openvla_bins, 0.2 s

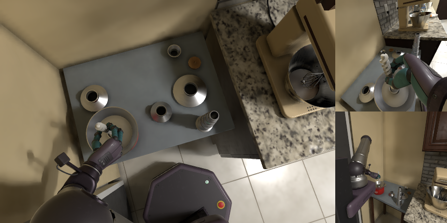R -198 58 783, -27 -54 80, 92 -38 6, 17, tips 15 29 124, 23 61 126, 6 61 125, -10 43 56, -22 42 51. Base. Camera 1803, 0 -17 -98

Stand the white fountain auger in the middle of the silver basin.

128 128 129 126 128 128 5 128 128 128 128 128 128 128 128 128 128 128 128 128 128 128 128 128 128
